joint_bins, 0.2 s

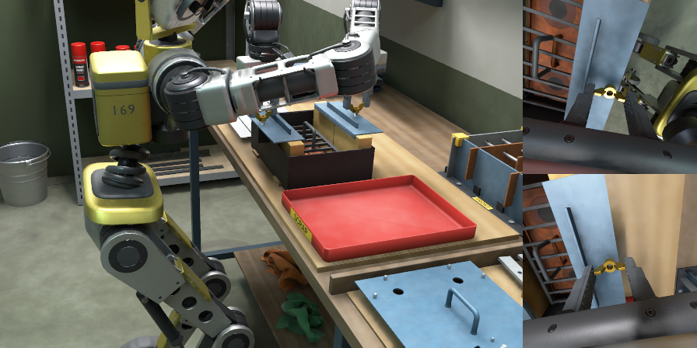R joints 105 23 -88 85 -77 99 -31, 464 -70 156, 0 0 -100, 100 8 0, 40. L joints 134 0 -97 110 -49 71 15, 235 -73 156, 0 0 -100, -100 -10 0, 40. Torso joints 335. Base. Camera -150 -1295 601, 27 86 -43, 96 -29 2

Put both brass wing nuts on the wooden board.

131 127 129 124 130 131 126 71 134 136 130 124 136 137 119 2 128 128 128 128
